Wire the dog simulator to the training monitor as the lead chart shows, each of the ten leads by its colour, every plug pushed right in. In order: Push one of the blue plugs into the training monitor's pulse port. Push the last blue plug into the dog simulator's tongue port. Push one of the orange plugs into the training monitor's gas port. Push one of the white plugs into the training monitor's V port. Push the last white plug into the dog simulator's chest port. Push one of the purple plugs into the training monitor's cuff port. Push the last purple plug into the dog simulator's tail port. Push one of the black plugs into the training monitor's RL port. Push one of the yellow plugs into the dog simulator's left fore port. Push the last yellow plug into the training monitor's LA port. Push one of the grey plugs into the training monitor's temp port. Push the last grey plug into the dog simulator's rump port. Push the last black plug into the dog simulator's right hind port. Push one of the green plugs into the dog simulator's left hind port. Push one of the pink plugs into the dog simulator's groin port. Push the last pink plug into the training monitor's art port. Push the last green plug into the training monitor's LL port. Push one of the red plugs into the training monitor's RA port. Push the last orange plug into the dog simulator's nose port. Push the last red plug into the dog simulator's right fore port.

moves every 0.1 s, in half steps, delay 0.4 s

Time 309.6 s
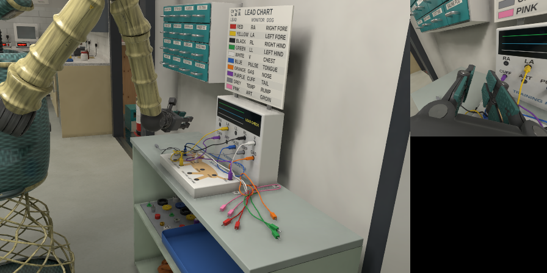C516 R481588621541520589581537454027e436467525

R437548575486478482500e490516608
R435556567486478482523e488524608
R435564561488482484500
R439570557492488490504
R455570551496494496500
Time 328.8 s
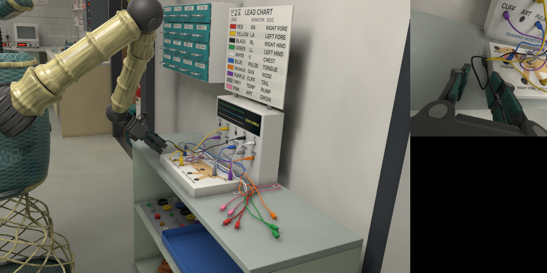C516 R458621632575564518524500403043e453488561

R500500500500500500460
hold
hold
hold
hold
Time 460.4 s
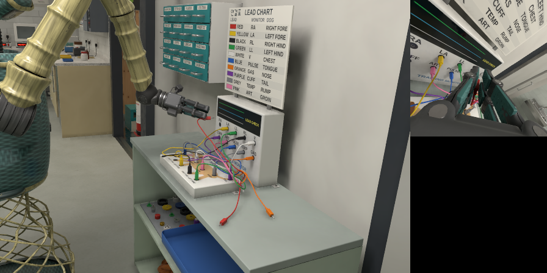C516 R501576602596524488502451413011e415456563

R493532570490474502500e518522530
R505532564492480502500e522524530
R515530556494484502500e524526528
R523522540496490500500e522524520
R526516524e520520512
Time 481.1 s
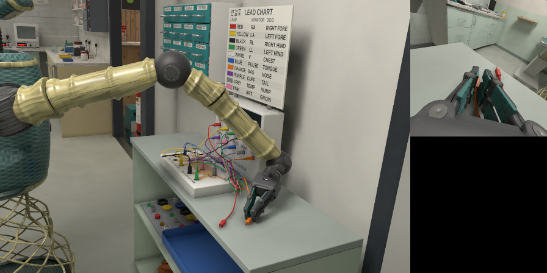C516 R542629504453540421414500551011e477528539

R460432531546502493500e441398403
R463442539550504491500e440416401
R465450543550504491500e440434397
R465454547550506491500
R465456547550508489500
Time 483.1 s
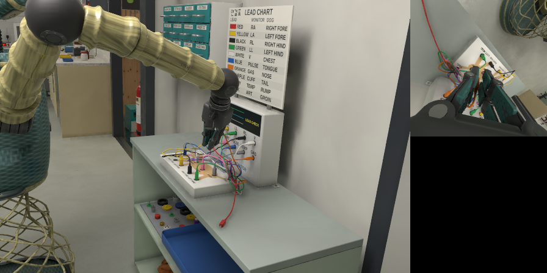C516 R509586545489588546422464551011e424493453

R483496566524536488500e475446562
R487500564522538490500e481462546
R485504568518540492500e490480528
R481504578514544494500e498498504
R479506580510544496500e512520474
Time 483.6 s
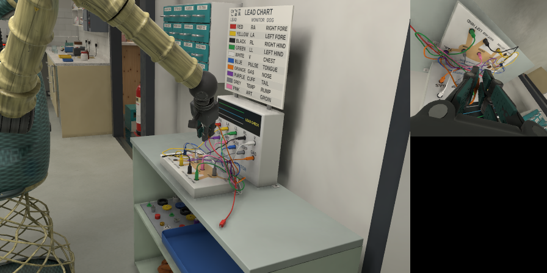C516 R504583560510578562432460561011e415468475

R479510576506544500500
R479512574502544502500
R479508574498542504500
R481506568496538506500
R485506556496528504500
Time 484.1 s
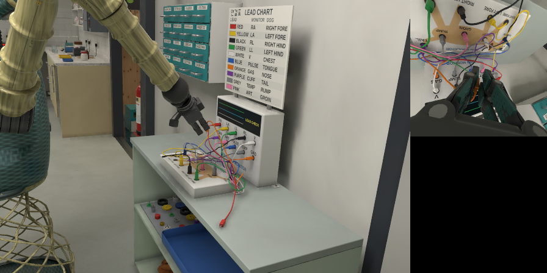C516 R499585582542568560461453579011e416467478

R489504536498518502500
R496502514
hold
hold
hold
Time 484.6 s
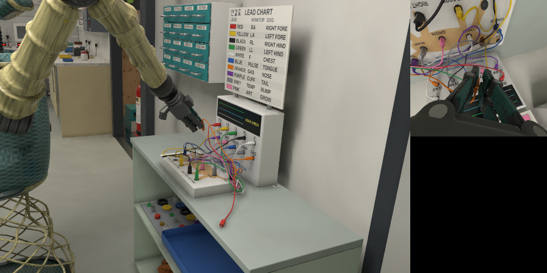C516 R495587597555571544488455589011e427474481

hold
hold
R496502514496508504500e506488530
R494504530492516506500e507472568
R491506548490522508500e504458606
R487508554488524508500
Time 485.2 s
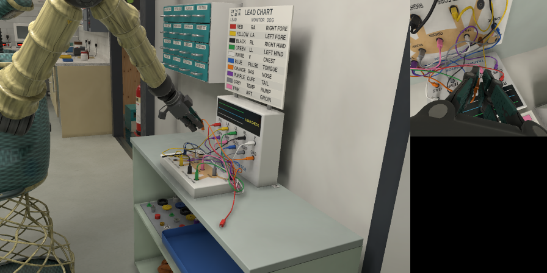C516 R495587598555571543489455589011e429474483

R487510554486526510500
R489512554484526512500
R487512554484524514500
R487514554484524514500
R489516554484522514500
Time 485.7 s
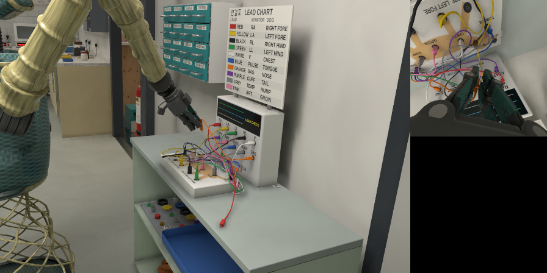C516 R493589608556578526509463592011e429463512

R491518554482520516500
R493528550482520516500
R495540548482518514500
R497548540484514512500
R500550530488510510500
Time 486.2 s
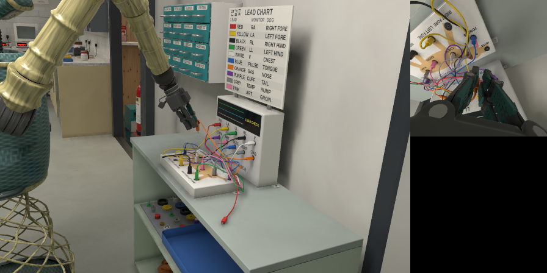C516 R490593623548587501534480592011e431463542

R504544514494506506500
R504536502498504504500
R502530498
R500528498
R500522500
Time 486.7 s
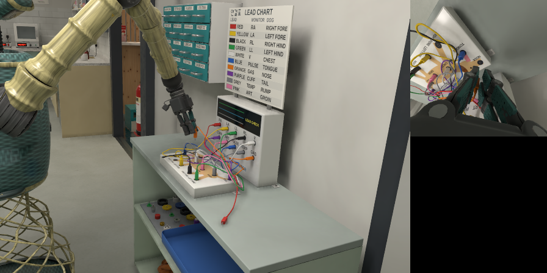C516 R490605633536591481548499588011e440473560

R500514500
hold
hold
R500500500
hold
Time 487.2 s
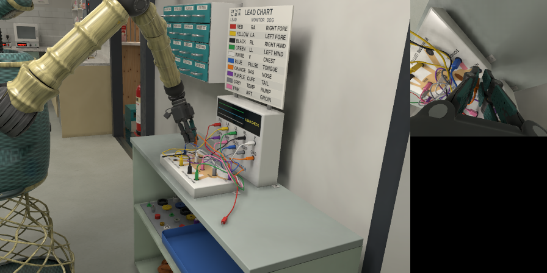C516 R490612633535592480549500587011e442476562

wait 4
R498502500502500498500
R498506500504500496500
R498506500504500496500
R498504500504500496500e492494506
R500504500e492496508
R500504500
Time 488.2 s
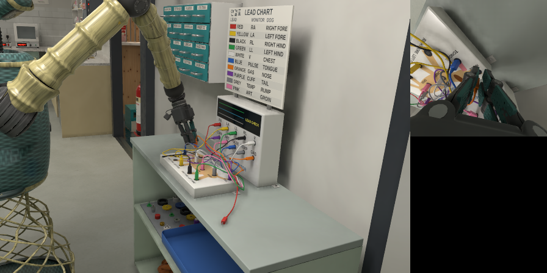C516 R490614633535592481549499587011e443477563

R500506500
R500506500
R500504500
R498504500
R500506500
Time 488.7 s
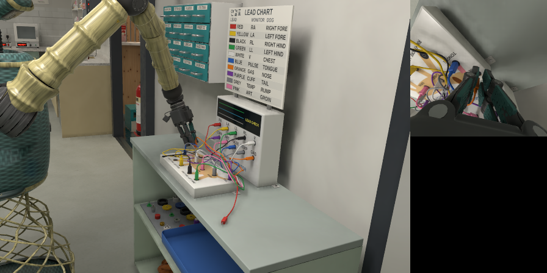C516 R490615633538591483549495587011e441476564

R500508500
R500508500
R500508500
hold
hold
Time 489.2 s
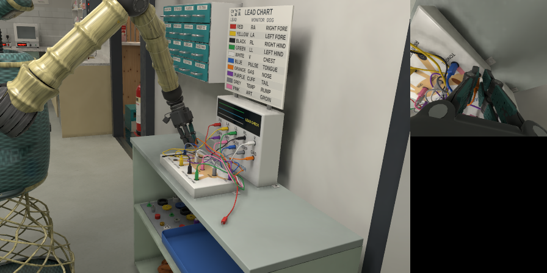C516 R490616633538591484549495587011e441476565

hold
R500504500
R500508500
R500512500
R500514500
R500516500
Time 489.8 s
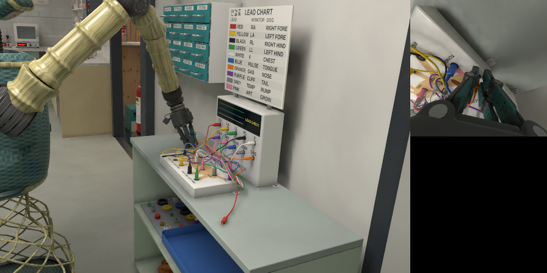C516 R490617633538591483549495587011e442477565

R500518500
R500522498
R500518498
R500518498
hold
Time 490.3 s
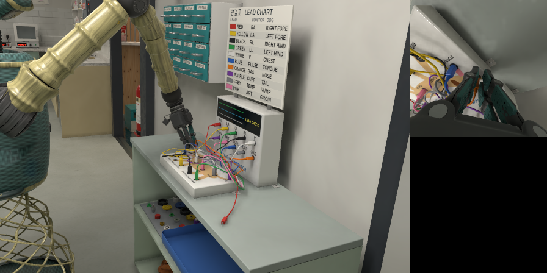C516 R490618633539591483549495587011e442477567

hold
R500510500500500502500
R500504500500500502516
R500502500
hold
hold
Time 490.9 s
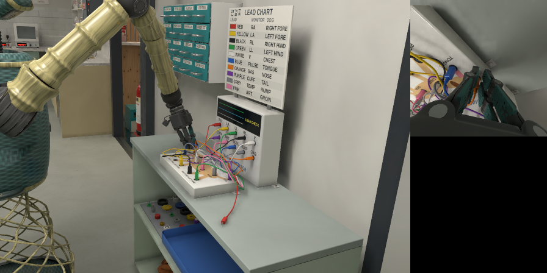C516 R490619633539590483549495587011e441477568

R498496500
R498492500
R500486500
R500490500
R500496500
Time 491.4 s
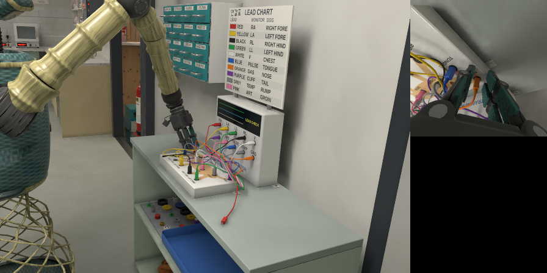C516 R490620633539591483549495587027e442478567

hold
hold
R488484506
R476464514500498498500
R464442513504496496500e462460487
R456426507508494494500e453446467
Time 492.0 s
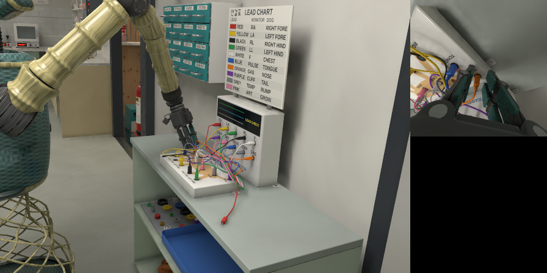C516 R490617633539591483549495587027e442477566

R464420487520486490500e445436431
R479426462530478484500e442434395
R493440442532470482500e452448373
R503454434532466482500e470470356
R511468430530466486500e484490352
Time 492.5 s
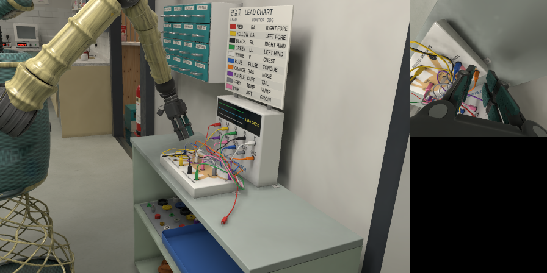C516 R482603635543590490545489589027e431464557

R513478426528464488500e492504350
R513484424524462490500e498522344
R513490422520458492500e503542334
R515496418518456494500e499556332
R515500414514454496500
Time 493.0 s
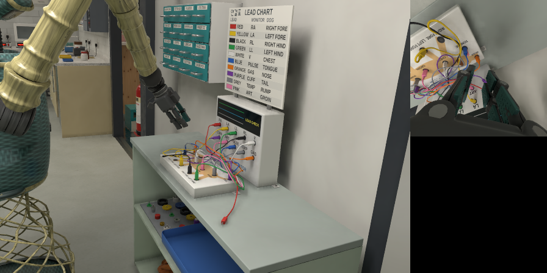C516 R481590621553581526517459590027e423457527

R517502416508452498500
R517502420502450502500
R517504420496450506500
R519504420490452508500
R521506422484454510500
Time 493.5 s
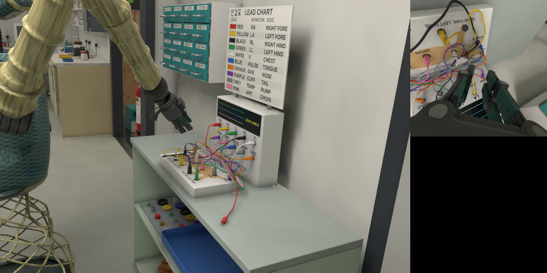C516 R485588598539569561479442579027e422469482

R519506424480456514500
R519506428474458516500
R519506428468460515500e528472598
R519506434466466517500e532478607
R519506434462468519500
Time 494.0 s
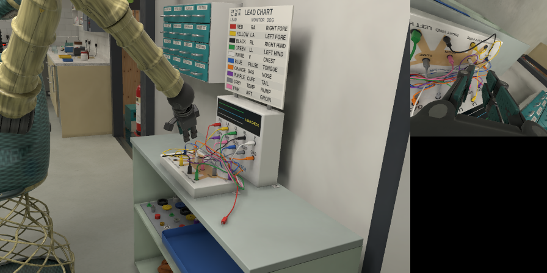C516 R489590575504573569449443564027e417468478

R519506436460472517500
R517508440458474517500
R517508442456478517500
R519510444456480517500
R519512444454482517500
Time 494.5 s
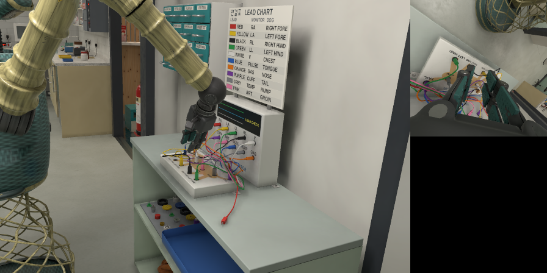C516 R493592554471586541436450558027e425463501

R519514446452484517500
R521516448452486517500
R523518450452488515500
R525522452452490515500
R527526454450492513512
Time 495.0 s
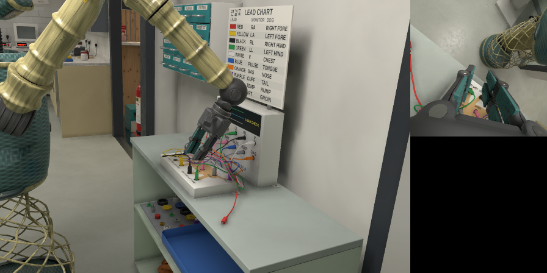C516 R498595536451587498432463563027e435466528

R531532454450494513500
R537538457450494513518
R551550457458494509500
R565560457470496506504
R567564465484498504500
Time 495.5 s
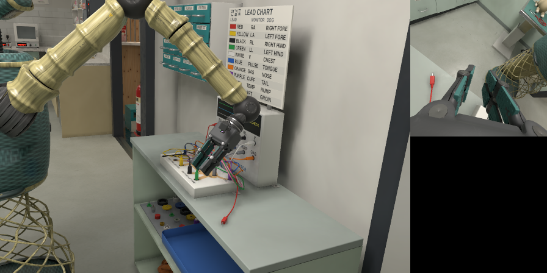C516 R504600519440568457430482569033e448480554

R562562479494496500500
R546552497
R528540512
R514530514
R506520508
